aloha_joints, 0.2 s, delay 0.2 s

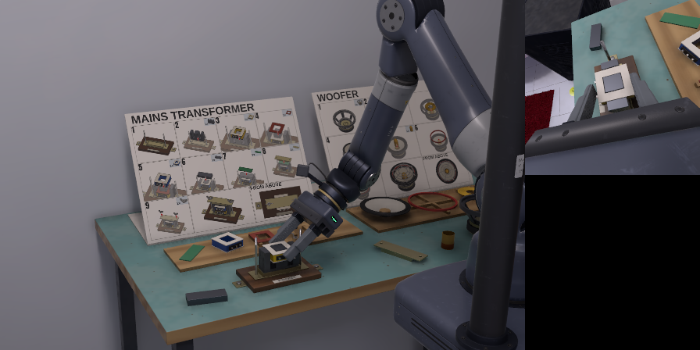R joints -14 48 108 83 50 31, 408 261 63, -1 78 -63, 100 0 -1, 55. Torso joints 505. Base. Camera -784 857 689, 86 -40 -33, -42 -91 0
[-0.242, 0.846, 1.884, 1.456, 0.868, 0.549, 0.50, 0.505, 0.000, 0.000, 0.000]

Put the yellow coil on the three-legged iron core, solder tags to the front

[-0.241, 0.877, 1.877, 1.474, 0.867, 0.519, 0.41, 0.505, 0.000, 0.000, -0.001]
